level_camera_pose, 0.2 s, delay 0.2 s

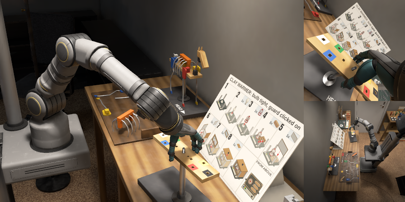R 89 573 838, 1 100 -1, 86 -1 52, 69, tips 13 -2 105, 20 80 105, 5 80 105. Base. Camera 761, 0 44 90, 100 0 0
R522643459501600499586499552069t500500500i500500500m500500500 B500500500

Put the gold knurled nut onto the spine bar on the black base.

R522638460501600499586499552068i500501500
